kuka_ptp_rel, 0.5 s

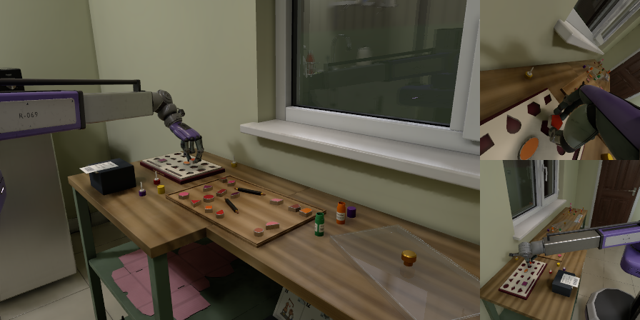R joints -43 85 285 -38 -92 101, 684 430 55, 2 -4 -100, 54 -84 4, 23, tips 15 28 122, 24 67 122, 7 65 123, -8 30 75, -18 32 68. Torso joints 584. Base. Camera 307 -787 429, 40 87 -29, 90 -43 -3

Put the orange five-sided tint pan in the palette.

PTP_REL {A1 -0.19, A2 -0.40, A3 2.5, A4 0.11, A5 0.11, A6 0.93}
GRIP(7.9)
